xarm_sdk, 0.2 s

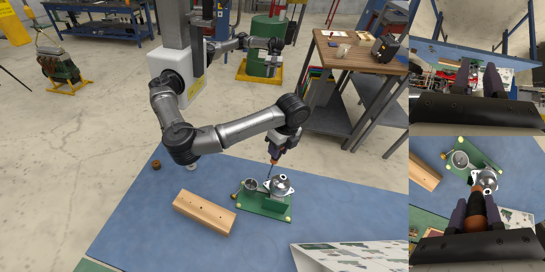R 564 -336 294, 0 1 -100, 61 80 1, 29. L 433 311 258, 9 -57 -82, 99 17 -1, 26. Base. Camera 526 -836 787, -31 65 -69, 91 41 -2
right.set_servo_cartesian([563.8, -336.2, 294.4, 179.7, -0.2, 142.7])
right.set_gripper_position(261)
left.set_servo_cartesian([433.3, 311.5, 257.7, -179.5, 35.2, 100.2])
left.set_gripper_position(235)
base.move(0.0, 0.0, 0.0)

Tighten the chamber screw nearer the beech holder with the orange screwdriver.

right.set_servo_cartesian([562.8, -348.2, 293.4, 179.7, -0.2, 159.2])
right.set_gripper_position(0)
left.set_servo_cartesian([433.3, 311.4, 257.4, -179.4, 35.3, 100.3])
